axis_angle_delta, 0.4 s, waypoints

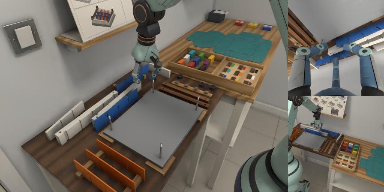R 496 -96 146, 15 -5 -99, 84 53 10, 46, tips 0 -34 147, 26 15 147, -26 15 147. Base. Camera 115 436 554, 46 -65 -61, -82 -57 -2

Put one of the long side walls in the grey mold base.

position: 4.1 -1.8 -3.9; rotation: 0.14 -0.23 -0.96 16.0; gripper: 3.0; thumb: 0.0 0.3 0.1; index: 0.0 0.1 0.0; middle: 0.0 0.1 0.0
base: 0.0 0.0 0.0
